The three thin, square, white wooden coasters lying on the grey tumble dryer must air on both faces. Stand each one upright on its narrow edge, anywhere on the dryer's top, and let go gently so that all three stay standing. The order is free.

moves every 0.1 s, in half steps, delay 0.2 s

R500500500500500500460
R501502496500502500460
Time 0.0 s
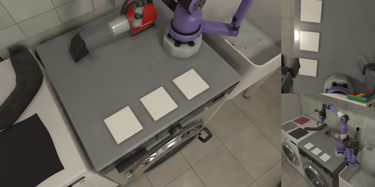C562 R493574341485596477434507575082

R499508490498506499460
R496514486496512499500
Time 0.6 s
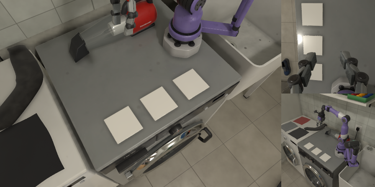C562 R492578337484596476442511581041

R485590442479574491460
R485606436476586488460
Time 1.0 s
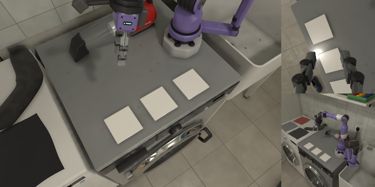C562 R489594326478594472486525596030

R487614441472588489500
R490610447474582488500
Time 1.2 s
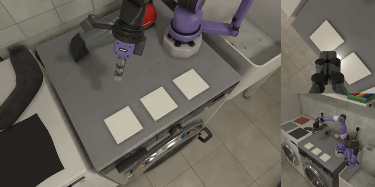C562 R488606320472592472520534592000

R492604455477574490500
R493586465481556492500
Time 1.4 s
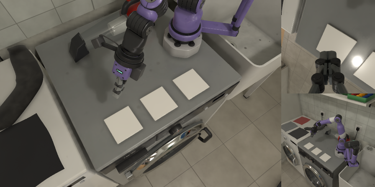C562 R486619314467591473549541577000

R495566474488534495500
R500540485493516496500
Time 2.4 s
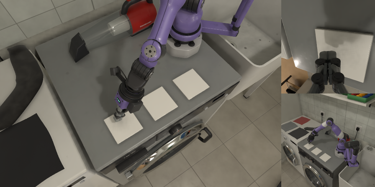C562 R484641306462589476575545549000

R500508500
R500506500
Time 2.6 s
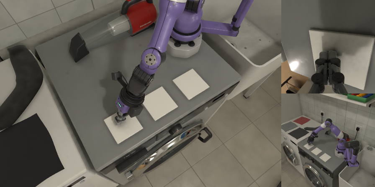C562 R485645305462589476575545548000

hold
hold
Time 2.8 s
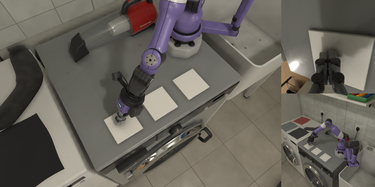C562 R485645305462589476575545548000

R506506490
R513506480
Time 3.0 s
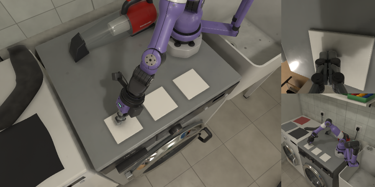C562 R485645305462589476575545548000

R522506467
R530506457
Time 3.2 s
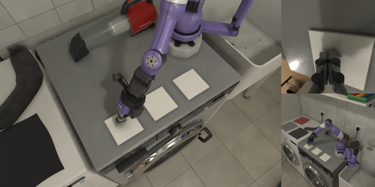C562 R485645303462589475575545548000

R535506452
R533506454
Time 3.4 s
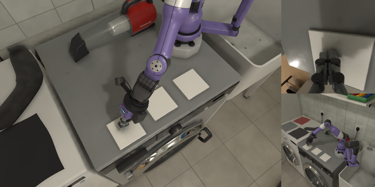C562 R488645299462589476575545548000

R526506464
R517502479
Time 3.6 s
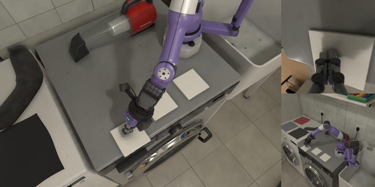C562 R491645294462589476575545548000

R516490490499500502500
R517476493499504511538
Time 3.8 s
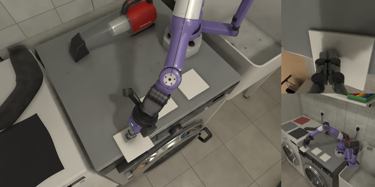C562 R494645291462589476575545548000

R534472495498512525500
R552478494498518538500
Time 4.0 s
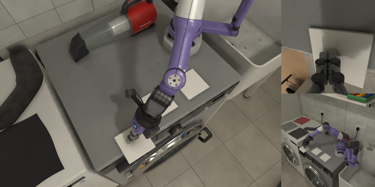C562 R495643290460588476574547547000

R562486494497520544500
R562492492498520546500
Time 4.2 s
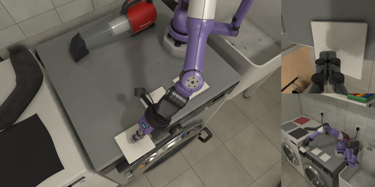C562 R500640289449583478571555543000

R556502492497520544500
R548512494496518540500
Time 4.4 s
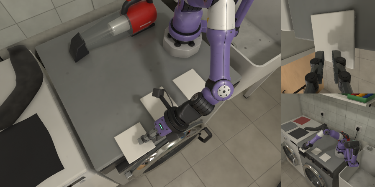C562 R507639288434573482563567538023

R530524496497514530500
R512528497499508519500
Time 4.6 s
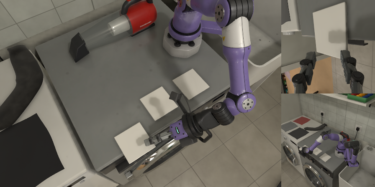C562 R513639287421560487554578533038

R501518498
R500506500
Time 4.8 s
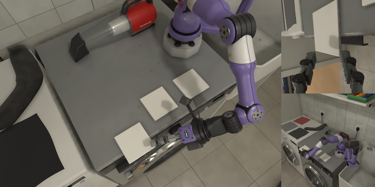C562 R515642287415552490548583530038

R500502500
hold
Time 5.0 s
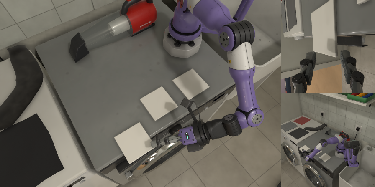C562 R515643287414550491546584529038

R496502499
R481510499
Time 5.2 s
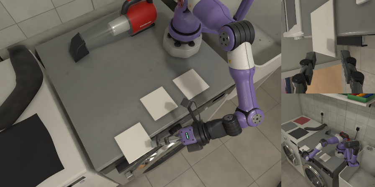C562 R515643287414550491546584529038

R466520497502502499500
R462522496
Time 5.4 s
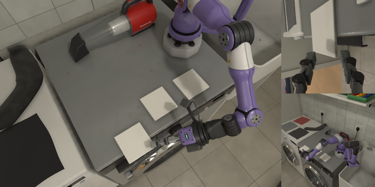C562 R514644287414550490546584529038

R466518497
R481500497
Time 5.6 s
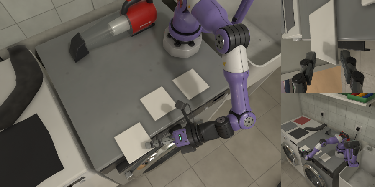C562 R510646286414551492546583530038

R491480496
R495468497
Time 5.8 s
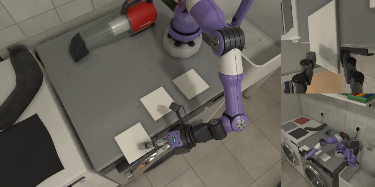C562 R507648286414551492546583530038

R495464497
R493468496
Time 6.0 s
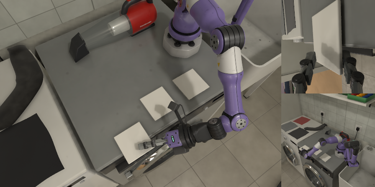C562 R506645286414551492546583530038

R493474496
R495486497
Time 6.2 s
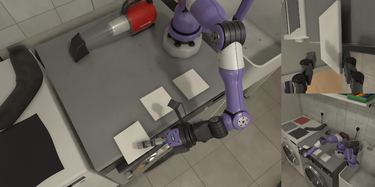C562 R505641285414551492547583530038

hold
R500500500
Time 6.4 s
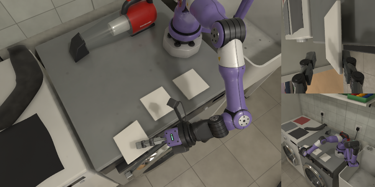C562 R505639285414551492547583530038

R502500499501500502462
hold
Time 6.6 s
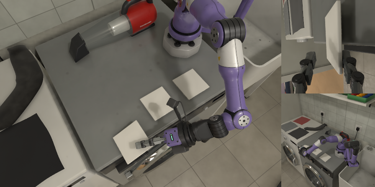C562 R505639285414551492547583530038

R500500500
hold
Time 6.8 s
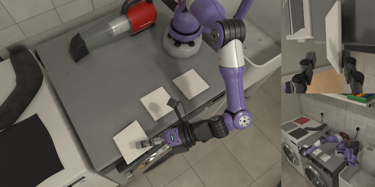C562 R505638285414550492546584530038

hold
hold
